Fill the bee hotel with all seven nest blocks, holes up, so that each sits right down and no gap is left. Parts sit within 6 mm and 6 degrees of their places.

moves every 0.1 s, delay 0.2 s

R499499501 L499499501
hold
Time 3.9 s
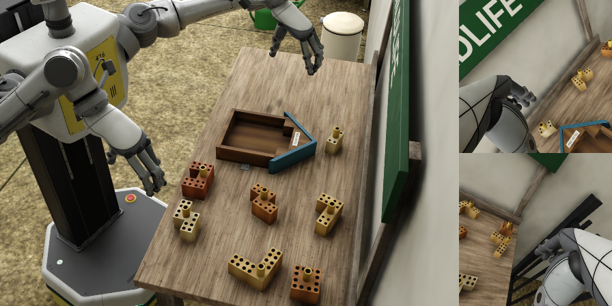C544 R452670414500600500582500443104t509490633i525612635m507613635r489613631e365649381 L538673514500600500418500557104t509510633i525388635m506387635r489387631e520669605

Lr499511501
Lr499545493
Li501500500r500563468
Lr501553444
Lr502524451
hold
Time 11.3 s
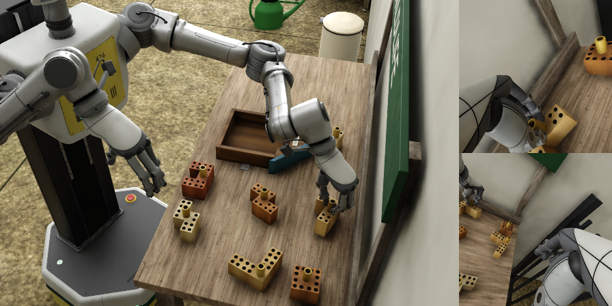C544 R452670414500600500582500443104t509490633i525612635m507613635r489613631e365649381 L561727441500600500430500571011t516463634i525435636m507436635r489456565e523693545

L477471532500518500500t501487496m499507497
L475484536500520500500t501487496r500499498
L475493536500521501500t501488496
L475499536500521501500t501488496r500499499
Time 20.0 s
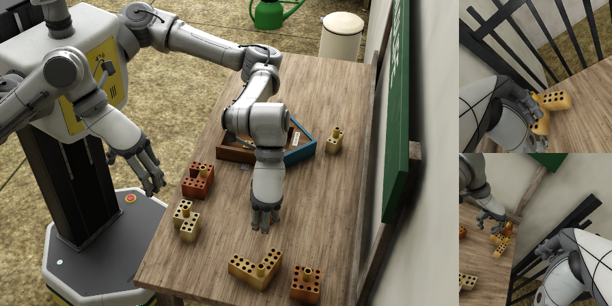C544 R452670414500600500582500443104t509490633i525612635m507613635r489613631e365649381 L516719419502600502504498600026t515471635i526428635m507428636r489457571e518688530

L498503463498493501500
L499505477
L500507490499498499500
L501508498
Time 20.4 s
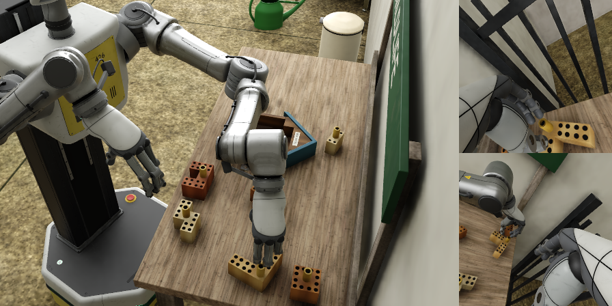C544 R452670414500600500582500443104t509490633i525612635m507613635r489613631e365649381 L515720399499600501493499600026t515471635i526428635m507428636r489457571e507685511

hold
hold
hold
hold
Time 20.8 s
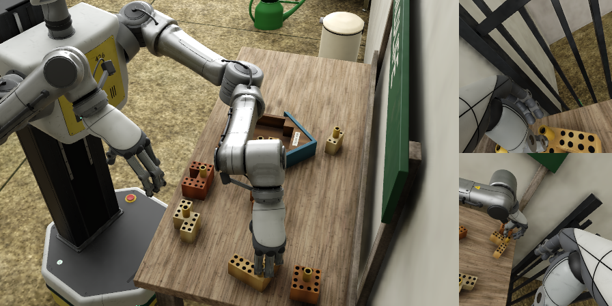C544 R452670414500600500582500443104t509490633i525612635m507613635r489613631e365649381 L516723396500600501491499600026t515471635i526428635m507428636r489457571e505686508

hold
L500499503
hold
hold
L500498502
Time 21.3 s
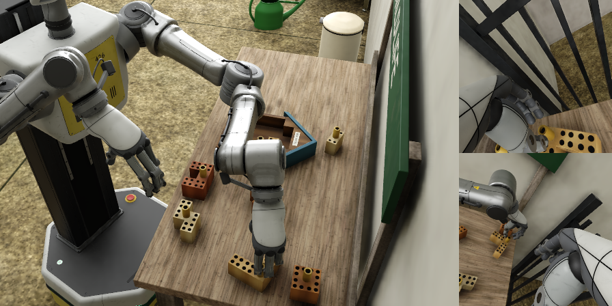C544 R452670414500600500582500443104t509490633i525612635m507613635r489613631e365649381 L515723396500600500492500600026t515471635i526428635m507428636r489457571e505686508

hold
L500499502t501497500i500501500m500502500
L500506502t501494500i500505500m500505500
L500514501499500500500t501494500m500506500
L500519501t501494500i500505500m500506500
L500518502t501495500i500505500m500506500
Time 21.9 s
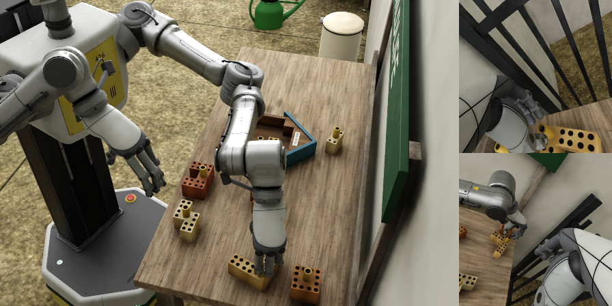C544 R452670414500600500582500443104t509490633i525612635m507613635r489613631e365649381 L516724397500600500492500600019t516467635i526431635m507431636r489457571e505687509

L499512502t500500499i500505500m500506500
Lt500497499i500502499m500501499
Lt501492498i499503499m500503498r500500499
Lt502486496i499504498m500504497r500500497
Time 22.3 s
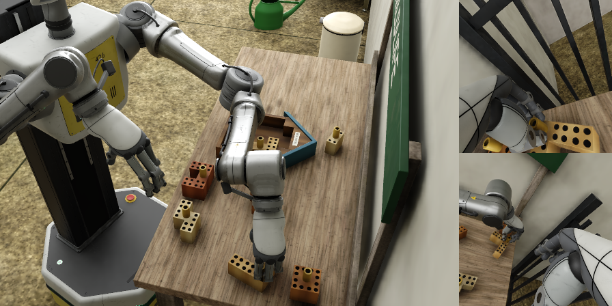C544 R452670414500600500582500443104t509490633i525612635m507613635r489613631e365649381 L516731396500600500492500600012t516465635i526435636m507437636r489457571e505691509

Lt501489497i499504499m500504498
Lt501490497r500500497
Lt501491497r500500497
Lt501491497i499505498r500500497
hold
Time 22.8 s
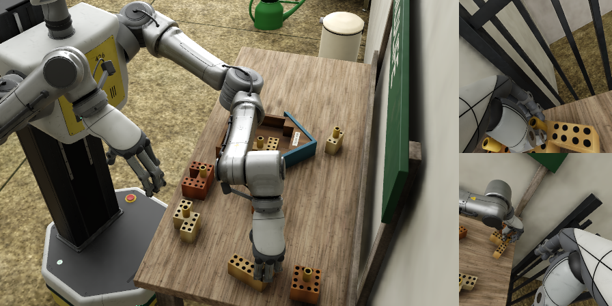C544 R452670414500600500582500443104t509490633i525612635m507613635r489613631e365649381 L516731397500600500492500600011t516463634i526435636m507437635r489457568e505691509

L500494502t501491497r500499497
L500487502
L499474507500503500500t501490497r500499497
L498461514500507500500t501489497r500499497e508479505
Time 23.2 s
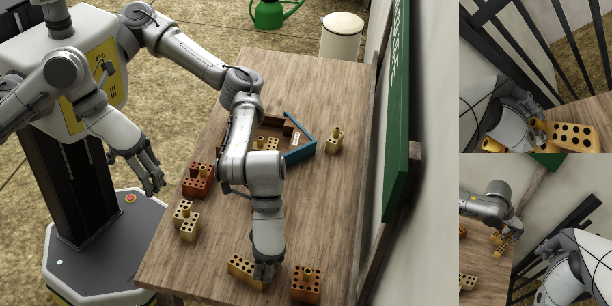C544 R452670414500600500582500443104t509490633i525612635m507613635r489613631e365649381 L516730397500600500492500600011t516463634i526435635m507437635r489457565e505691509

L498452523500512500500t501487497i499506498m500505498e513474512
L498452530500517500500t501486496r500499499e514477517
L497459534500519500500t501487496m500506498r500498499e514483518
L497470535500520501500t501487496i498507498e513489520
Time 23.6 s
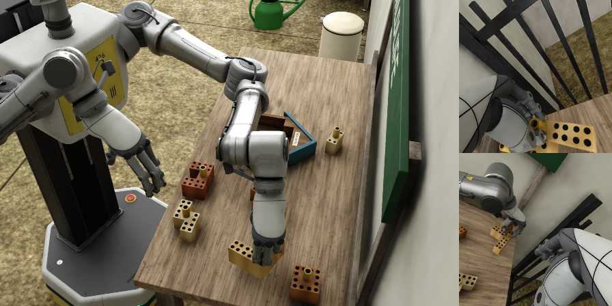C544 R452670414500600500582500443104t509490633i525612635m507613635r489613631e365648381 L515717401500600500501500600011t516463634i526435635m507437635r489455561e509684513

L497483535501520501500t501487496e512493520
L498492534501520501500t501487496e509500518
L497496534501520501500t501487496m499506497e508504518
L497498535500520501500t501487496
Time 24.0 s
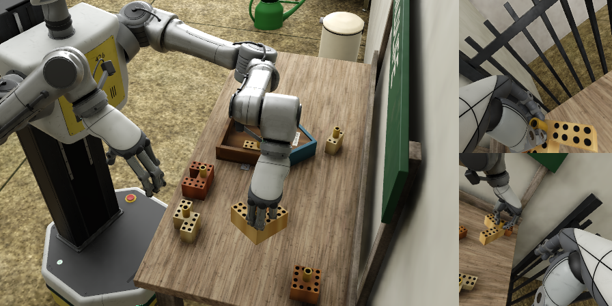C544 R452670414500600500582500443104t509490633i525612635m507613635r489613631e365649381 L515705415501600499528501596011t516463634i526435635m507437636r489453560e515679522

L497500535501520501500t501487496
L497498534501520501500t501487496
L497499534501520500500t501487496
L497499535501520500500t501487496
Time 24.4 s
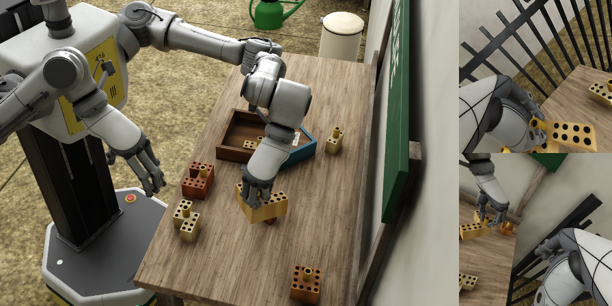C544 R452670414500600500582500443104t509490633i525612635m507613635r489613631e365649381 L514704428500600499553501585010t516463634i525435635m506437635r489453560e519681531

L497499535501520501500t501487496
L497499535501520501500t501487496
L498499535501520501500t501487496
L497499535501520501500t501487496
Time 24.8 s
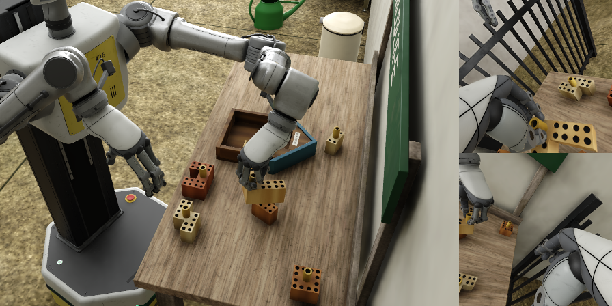C544 R452670414500600500582500443104t509490633i525612635m507613635r489613631e365649381 L512704441500600499574500567010t516463634i525435635m506437635r489453560e522683537

L497499534500520500500t500487496
L497499534500520500500t500487496
L497499535501520501500t500487496
L497498535501520501500t500487496e504492514
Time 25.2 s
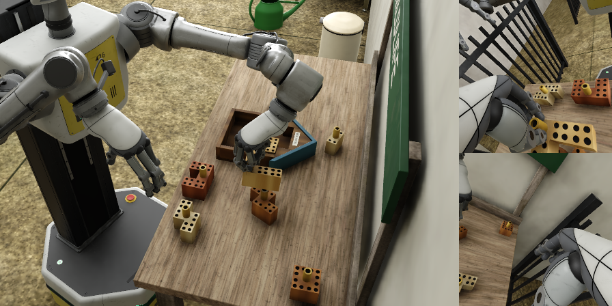C544 R452670414500600500582500443104t509490633i525612635m507613635r489613631e365649381 L512704455500600499590501544010t516463634i525435635m506437635r489453560e524685543

L497499534501520500500t500487496e505483518
L497499534501519500500t500487496e505476519
L497499534501520500500t500487496e504475518
Re502500500 L497499534501520500500t500487496m500505498e503480517
